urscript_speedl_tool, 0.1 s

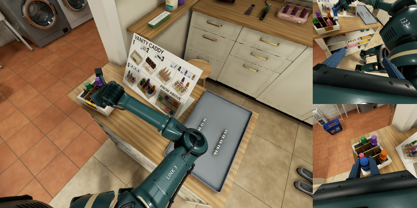R -265 527 401, -56 63 53, 69 0 72, 24. L -606 359 35, 80 59 12, 24 -13 -96, 110. Base. Camera 1542, -1 84 54, 100 1 0

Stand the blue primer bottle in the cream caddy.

speedl(in_tool([0.041, -0.025, 0.051, 0.03, -0.03, -0.02]), a=5) # right
rq_move(255) # right
speedl(in_tool([0.000, 0.000, 0.000, 0.00, 0.00, 0.00]), a=5) # left
rq_move(0) # left
set_base([0.000, 0.000, 0.00])
